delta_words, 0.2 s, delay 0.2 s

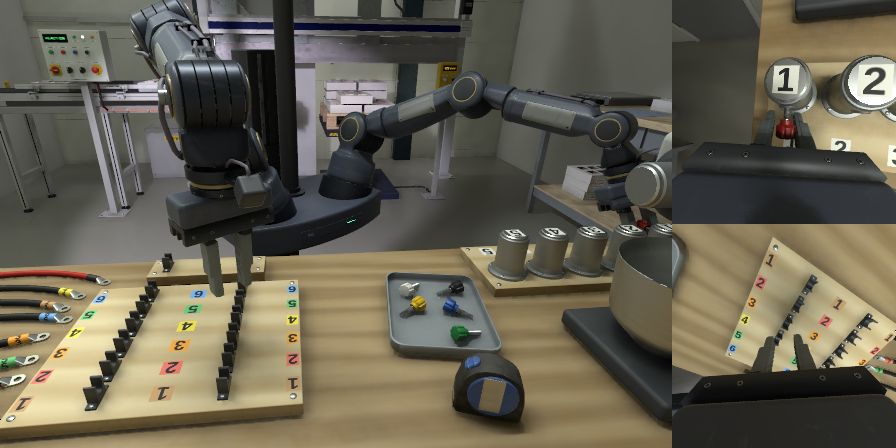R -131 270 427, 0 100 0, -76 0 -65, 27. L 599 334 683, 28 87 -40, -96 26 -10, 25. Camera 1231, 0 41 91, 100 -1 0

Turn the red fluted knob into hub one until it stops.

R right 3 away 1 L left 12 up 22 away 1 tipaway 0
